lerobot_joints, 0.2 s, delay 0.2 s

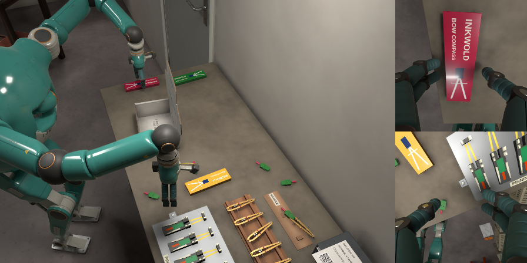R joints 108 53 -52 48 77 -106 104, 666 -308 133, 0 0 -100, 6 -100 0, 63, tips 0 -41 146, 12 40 147, -12 40 147. L joints 98 100 -78 122 -84 75 -21, 419 349 30, -1 0 -100, 41 -91 0, 64, tips 0 41 145, 12 -39 146, -12 -40 146. Torso joints 381. Base. Camera 805 -866 986, -7 69 -72, 100 9 -1
{"right_j1.pos": 107.9, "right_j2.pos": 52.9, "right_j3.pos": -52.0, "right_j4.pos": 47.9, "right_j5.pos": 77.2, "right_j6.pos": -105.7, "right_j7.pos": 103.7, "right_grip.pos": 50, "right_thumb_x.pos": 0.0, "right_thumb_y.pos": -40.7, "right_thumb_z.pos": 145.6, "right_index_x.pos": 11.5, "right_index_y.pos": 39.5, "right_index_z.pos": 146.6, "right_middle_x.pos": -11.5, "right_middle_y.pos": 39.8, "right_middle_z.pos": 146.6, "left_j1.pos": 97.6, "left_j2.pos": 99.7, "left_j3.pos": -78.3, "left_j4.pos": 122.0, "left_j5.pos": -84.0, "left_j6.pos": 75.0, "left_j7.pos": -20.8, "left_grip.pos": 50, "left_thumb_x.pos": 0.0, "left_thumb_y.pos": 41.0, "left_thumb_z.pos": 145.3, "left_index_x.pos": 11.5, "left_index_y.pos": -39.5, "left_index_z.pos": 146.4, "left_middle_x.pos": -11.5, "left_middle_y.pos": -39.8, "left_middle_z.pos": 146.1, "t1.pos": 381.5, "forward.pos": 0.0, "left.pos": 0.0, "turn_left.pos": 0.0}

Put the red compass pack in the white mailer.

{"right_j1.pos": 107.9, "right_j2.pos": 52.9, "right_j3.pos": -52.0, "right_j4.pos": 47.9, "right_j5.pos": 77.2, "right_j6.pos": -105.7, "right_j7.pos": 103.7, "right_grip.pos": 50, "right_thumb_x.pos": 0.0, "right_thumb_y.pos": -41.0, "right_thumb_z.pos": 145.7, "right_index_x.pos": 11.5, "right_index_y.pos": 39.9, "right_index_z.pos": 145.8, "right_middle_x.pos": -11.5, "right_middle_y.pos": 39.6, "right_middle_z.pos": 146.7, "left_j1.pos": 98.4, "left_j2.pos": 98.9, "left_j3.pos": -82.4, "left_j4.pos": 121.9, "left_j5.pos": -85.9, "left_j6.pos": 72.2, "left_j7.pos": -20.2, "left_grip.pos": 51, "left_thumb_x.pos": 0.0, "left_thumb_y.pos": 41.3, "left_thumb_z.pos": 145.3, "left_index_x.pos": 11.5, "left_index_y.pos": -39.9, "left_index_z.pos": 146.4, "left_middle_x.pos": -11.5, "left_middle_y.pos": -40.2, "left_middle_z.pos": 146.2, "t1.pos": 381.5, "forward.pos": 0.0, "left.pos": -0.1, "turn_left.pos": 0.0}
